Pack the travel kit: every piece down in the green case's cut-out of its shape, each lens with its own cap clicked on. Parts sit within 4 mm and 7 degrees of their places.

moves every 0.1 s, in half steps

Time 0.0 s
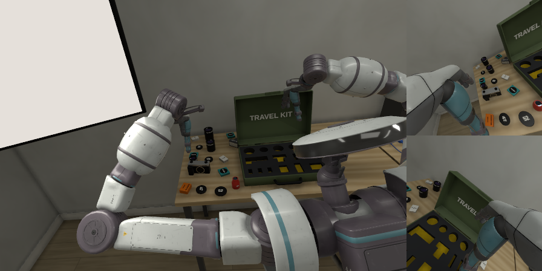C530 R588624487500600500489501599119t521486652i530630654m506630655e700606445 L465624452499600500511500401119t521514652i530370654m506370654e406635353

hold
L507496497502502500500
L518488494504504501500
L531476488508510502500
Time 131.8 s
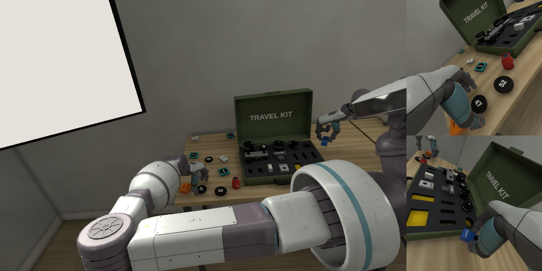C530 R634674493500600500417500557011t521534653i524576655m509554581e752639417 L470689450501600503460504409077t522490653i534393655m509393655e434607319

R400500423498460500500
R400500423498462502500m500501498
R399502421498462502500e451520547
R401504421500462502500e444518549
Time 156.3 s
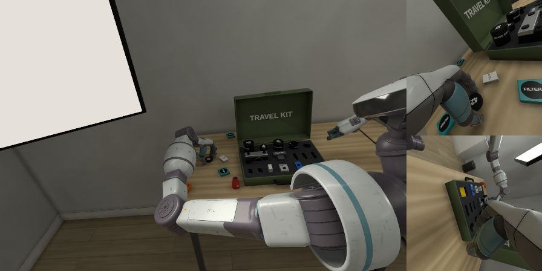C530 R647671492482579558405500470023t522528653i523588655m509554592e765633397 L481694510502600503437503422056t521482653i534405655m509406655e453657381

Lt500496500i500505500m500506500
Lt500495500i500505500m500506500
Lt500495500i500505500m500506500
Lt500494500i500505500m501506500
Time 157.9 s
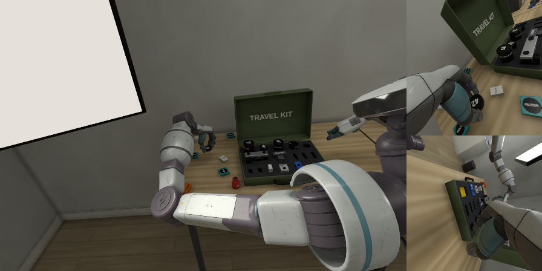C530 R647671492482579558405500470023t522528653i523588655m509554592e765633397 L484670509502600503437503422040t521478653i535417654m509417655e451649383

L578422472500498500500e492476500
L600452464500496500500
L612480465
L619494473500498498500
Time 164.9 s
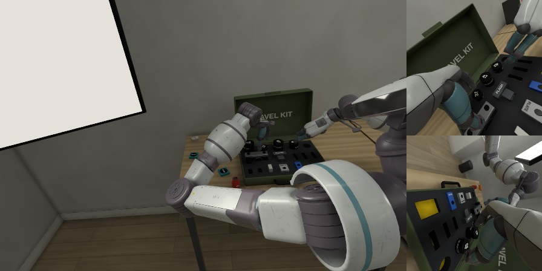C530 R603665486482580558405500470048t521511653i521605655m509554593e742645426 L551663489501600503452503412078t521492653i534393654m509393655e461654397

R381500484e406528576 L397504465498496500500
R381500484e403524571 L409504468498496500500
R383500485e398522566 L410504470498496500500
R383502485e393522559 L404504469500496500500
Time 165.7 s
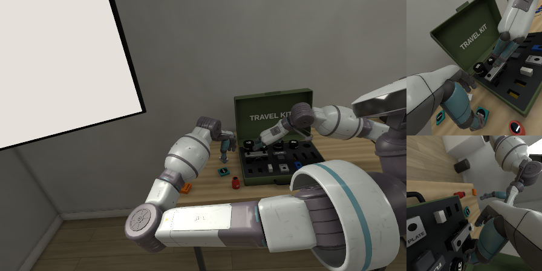C530 R550665480482580558404500470048t521511653i521605655m509554593e694654454 L505665473501600502457502410078t521492653i534393654m509393655e439641356

R381500484e383506528 L380506460500494502500
R381500484 L380506460498496500500
R383506485 L380506460498496500500
R383512485 L380506460500494500500
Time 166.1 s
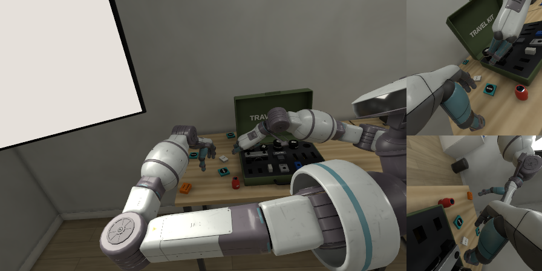C530 R524666477482580558404500470048t521511653i521605655m509554593e668655459 L479666464500600501460501408078t521492653i534393654m509393655e434626335

R386528486 L380514460500494500500
R396544488 L384524460500496500500
R422568491 L399542466500496500500
R448582495e465538482 L418556474500496502500
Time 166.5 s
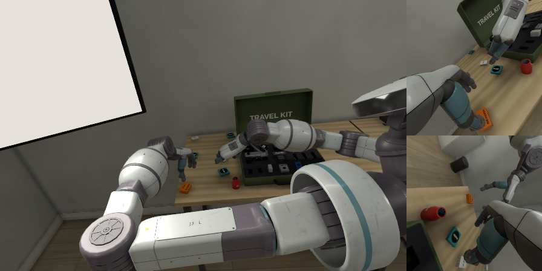C530 R504677474483580558404500471048t521511653i521605655m509554593e648659457 L455673457501600501463501407078t521492653i534393654m509393655e434610322

R476582499e489538483 L450564483
R495568503 L479560491
R503548503 L494546499
R502530500 L502532500
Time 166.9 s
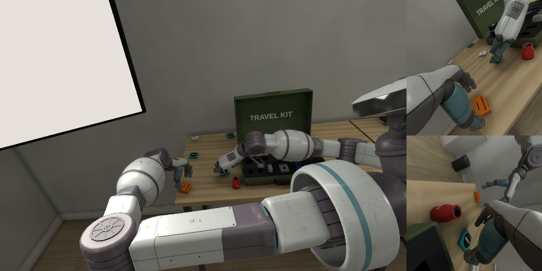C530 R502689474482579558404500470048t521511653i521605655m509554593e646666454 L450685455500600501463501407078t521492653i534393654m509393655e434609321

R502516500 L502516498
R502510500 L500506500
L500502500
hold
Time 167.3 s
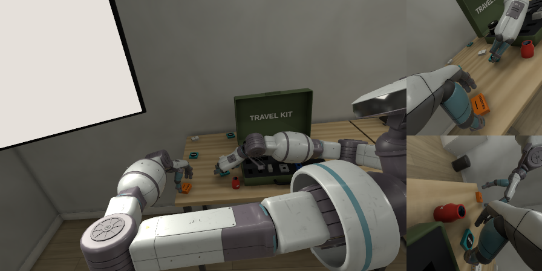C530 R502691474482579558405500470048t521511653i521605655m509554593e647667453 L451686455500600501464501407078t521492653i534393654m509393655e434610321

hold
hold
Re503484507
Re506462518
R498498500e507446526
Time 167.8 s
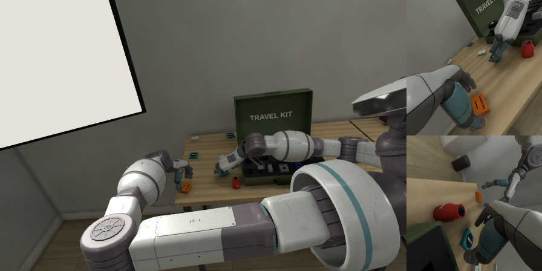C530 R502691474482579558405500470048t521511653i521605655m509554593e648663455 L451686455500600501464501407078t521492653i534393654m509393655e434610321

Re507442526
Re505440524
Re506440522
Re505456515
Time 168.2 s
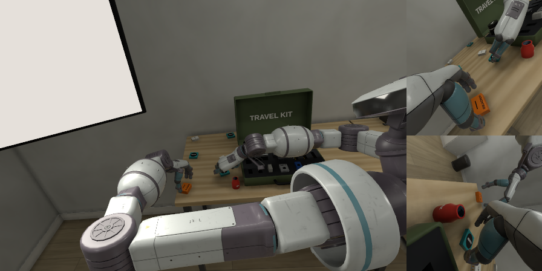C530 R502691474482579559404500470048t521511653i521605655m509554593e649651461 L451686455500600501463501407078t521492653i534393654m509393655e434610321

hold
hold
R500502500t500502500i500501499
R502510500t500506500i500498500
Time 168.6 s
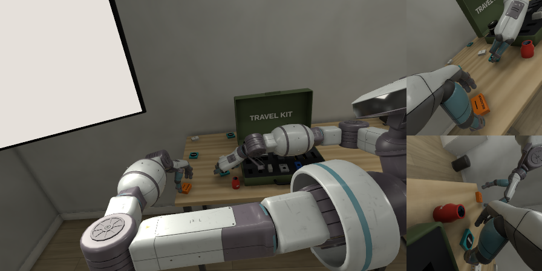C530 R502691474482579558404500470048t521511653i521605655m509554593e649648461 L451686455500600501463501407078t521492653i534393654m509393655e434610321

R503520503498498498500t500506500i500496500
R503526503t500505500i500494500
R502524502t500504500i500495500
R502518500t500504500i500495500
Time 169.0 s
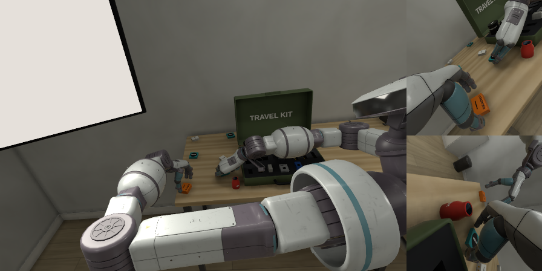C530 R502696474482580558405501469039t521517653i522600655m509554593e649650461 L451686455500600501463501407078t521492653i534393654m509393655e434610321

R500510500i500495500
R500504500500498500500t500503500i500495500
Rt501504500i500495500
Ri501495500
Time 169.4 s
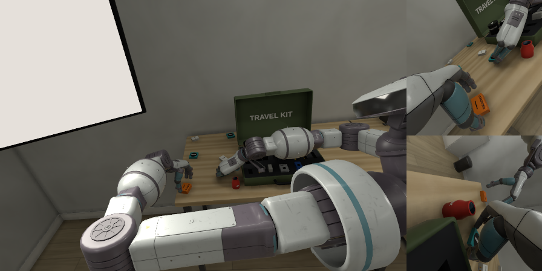C530 R502697474482580558405501469034t520520653i521595655m509554593e650651460 L451686455500600501463501407078t521492653i534393654m509393655e434610321

Rt501504500i501495500
Rt501504500i501495500
Ri501495500
Rt501502500i500497500
R500502500t501509499i501490499m500500497
R500496500t502516498i502483497m500499496
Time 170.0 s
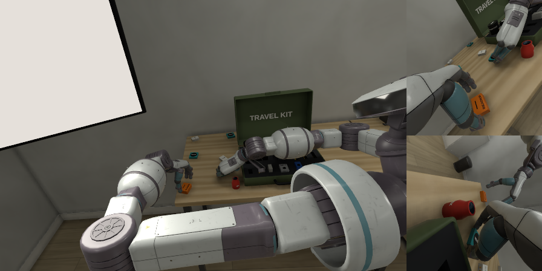C530 R502697474481580557405500469030t521523653i522593655m509554592e650651460 L451686455500600501463501407078t521492653i534393654m509393655e434610321

R500484500t502518497i503481496
R500460500t502520496i503480496m500500496e498470510
R502438498498502500500m500500496e499458512
R513420497494506499500m500500496e503452513
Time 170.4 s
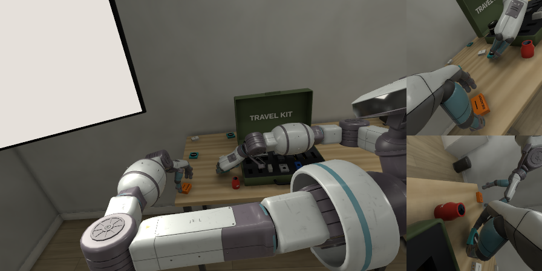C530 R503689474482580557405500469027t521524653i522591655m509554587e650646462 L451686455500600501463501407078t521492653i534393654m509393655e434610321

R528410494488514497500m500500496e507448514
R555414490479528495500
R581428485469540493500m500500496
R594454484462544494500
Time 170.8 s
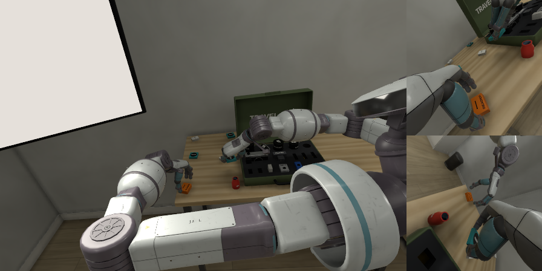C530 R514672472494588547401500488027t521525653i522591655m509554582e655637465 L450686455500600501463501407078t521492653i534393654m509393655e434610321

R596476484462544498500m500501497
R597490486463546502500e571512495
R599496487462546504500e580516491
R599500487462546506500m500501499e585526484
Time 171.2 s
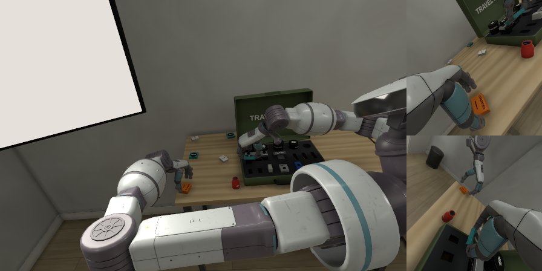C530 R536668467504598520402499522028t521525653i522591655m509555580e671639463 L451686455500600501463501407078t521492653i534393654m509393655e434610321

R599500487463546510500e593532477
R603502486464548513500e603536469
R608502485466548517500e613540459
R613502488467550521500e627542444
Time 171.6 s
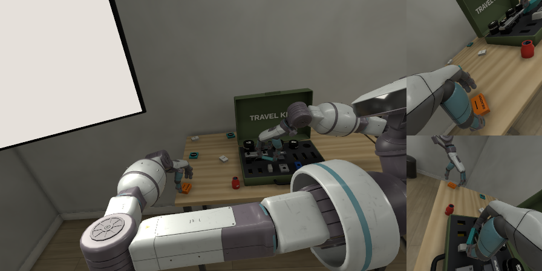C530 R558668463495600494416499555028t521525653i522591655m509556579e693647456 L450686455500600501463501407078t521492653i534393654m509393655e434610321

R619504491466550525500e639540428
R621504500469552530500e646536411
R619504508472552533500e647528397
R617504517476550534500
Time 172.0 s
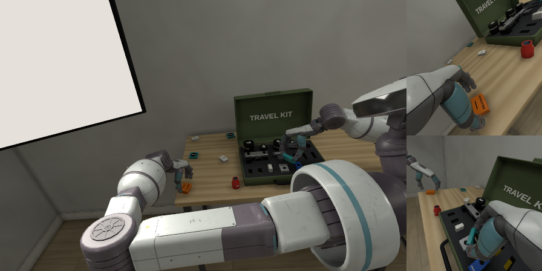C530 R582668462467592479444499583028t521525653i522591655m509556579e725655437 L451686455500600501463501407078t521492653i534393654m509393655e434610321

R614504529478550534500
R613506543484550537500
R609506554488548538500e607480376
R596508556493542533500e585474394
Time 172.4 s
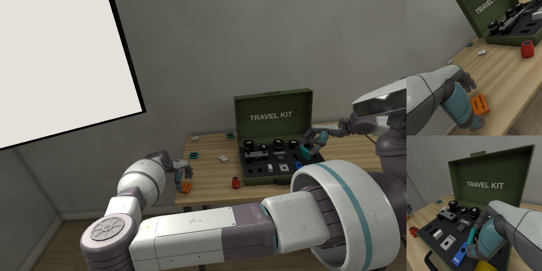C530 R606668471436576486479500598028t521525653i522591655m509556579e751654410 L451686455500600501463501407078t521492653i534393654m509393655e434610321

R581512550496536530500e560478415
R561520540497530524500e541488435
R545522530501522516500
R525524518502514509500
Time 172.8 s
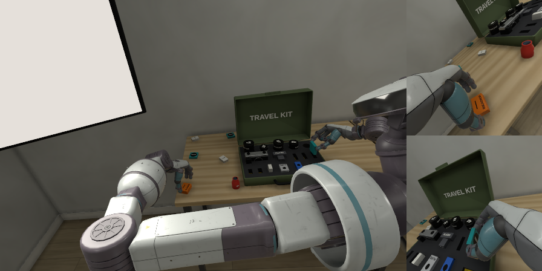C530 R620671480422563501501500600028t521525653i522591655m509556579e761650395 L451686455500600501464501407078t521492653i534393654m509393655e434610321

R511524506501506504500
R503516503500502502500
R502508502
R500504500
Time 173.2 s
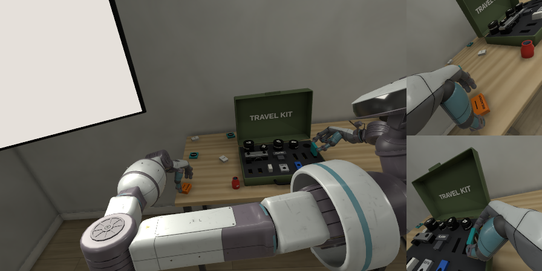C530 R621674481421561503504500600028t521525653i522591655m509556579e762652393 L451686455500600501464501407078t521492653i534393654m509393655e434610321

hold
hold
R500508500500500498500
R500514500501502496500
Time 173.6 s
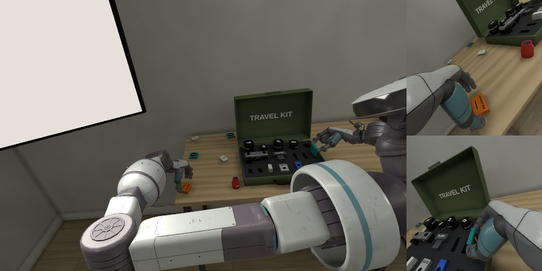C530 R621676481421562503504500600028t521525653i522591655m509556579e762652393 L451686455500600501463501407078t521492653i534393654m509393655e434610321

R500516500
R500514500500500500500
R500518500
R500524500
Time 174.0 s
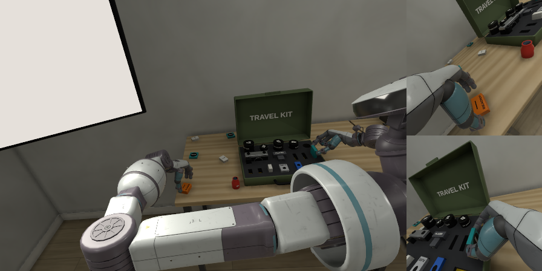C530 R621679481422562504504500600028t521525653i522591655m509556579e761654392 L451686455500600501463501407078t521492653i534393654m509393655e434610321

R500526500
R502526500
R502518502
R500510500
